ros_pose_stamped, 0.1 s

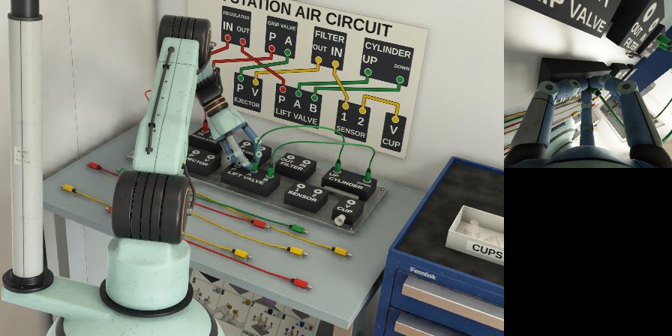R 522 -14 57, -21 -65 -73, -20 -70 68, 6, tips 0 -9 143, 12 4 144, -11 4 144. Base. Camera -994 -445 934, 84 24 -49, 30 -95 6
pose: {position: {x: 0.5219, y: -0.0138, z: 0.0575}, orientation: {x: 0.921, y: -0.133, z: -0.060, w: 0.361}}
gripper: {position: 0.0062}
thumb: {thumb_x: 0.0000, thumb_y: -0.0092, thumb_z: 0.1426}
index: {index_x: 0.0118, index_y: 0.0041, index_z: 0.1437}
middle: {middle_x: -0.0110, middle_y: 0.0035, middle_z: 0.1439}
base: {forward: 0.0000, left: 0.0000, turn_left: 0.000}

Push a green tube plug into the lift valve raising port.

pose: {position: {x: 0.5225, y: -0.0130, z: 0.0605}, orientation: {x: 0.922, y: -0.133, z: -0.059, w: 0.360}}
gripper: {position: 0.0311}
thumb: {thumb_x: 0.0000, thumb_y: -0.0225, thumb_z: 0.1462}
index: {index_x: 0.0208, index_y: 0.0131, index_z: 0.1467}
middle: {middle_x: -0.0220, middle_y: 0.0135, middle_z: 0.1469}
base: {forward: -0.0001, left: 0.0000, turn_left: 0.000}
